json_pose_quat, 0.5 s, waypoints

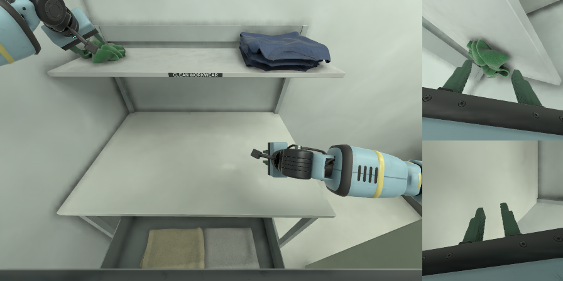R 531 -218 960, 71 1 -70, 70 -1 71, 28. L 739 414 1299, 79 21 -57, -47 81 -35, 69. Base. Head 0 43. Camera 136 0 1416, 73 0 -68, 0 -100 0
{"right": {"position": [0.531, -0.218, 0.960], "rotation": [0.268, 0.654, 0.650, 0.278], "gripper": 0.028}, "left": {"position": [0.739, 0.414, 1.299], "rotation": [0.463, -0.304, 0.831, -0.041], "gripper": 0.069}, "base": [0.000, 0.000, 0.000], "head": [0.000, 0.749]}

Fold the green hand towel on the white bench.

{"left": {"position": [0.755, 0.402, 1.301], "rotation": [0.469, -0.188, 0.863, 0.032]}}
